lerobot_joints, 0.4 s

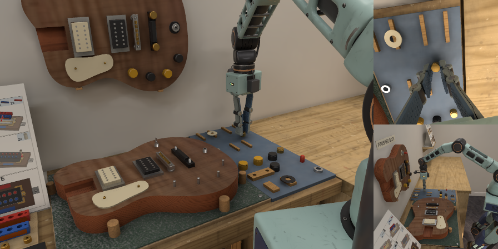R joints -3 55 -6 67 6 58 -30, 660 0 46, 0 0 -100, 44 -90 0, 18. Torso joints 392. Base. Camera -209 281 412, 93 -11 -36, -13 -99 -5
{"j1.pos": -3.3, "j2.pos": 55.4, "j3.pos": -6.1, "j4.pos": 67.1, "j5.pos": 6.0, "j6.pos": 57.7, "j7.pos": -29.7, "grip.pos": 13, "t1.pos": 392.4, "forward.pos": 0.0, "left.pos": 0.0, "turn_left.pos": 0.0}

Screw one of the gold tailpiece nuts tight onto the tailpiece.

{"j1.pos": -1.8, "j2.pos": 47.6, "j3.pos": -0.9, "j4.pos": 70.7, "j5.pos": 0.9, "j6.pos": 61.5, "j7.pos": -49.1, "grip.pos": 7, "t1.pos": 392.4, "forward.pos": -0.1, "left.pos": -0.1, "turn_left.pos": 0.0}
